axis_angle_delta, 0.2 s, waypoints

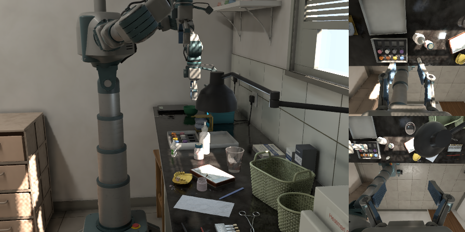R 298 -343 506, 0 -1 -100, 0 -100 1, 96. L 388 -82 255, 0 0 -100, -10 -100 0, 54. Base. Camera 68 -1651 573, 14 96 -25, 99 -15 -1

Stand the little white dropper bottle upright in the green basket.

right position: 0.0 0.0 0.0
left position: -3.8 -2.9 -2.6; rotation: 0.03 0.02 -1.00 3.6
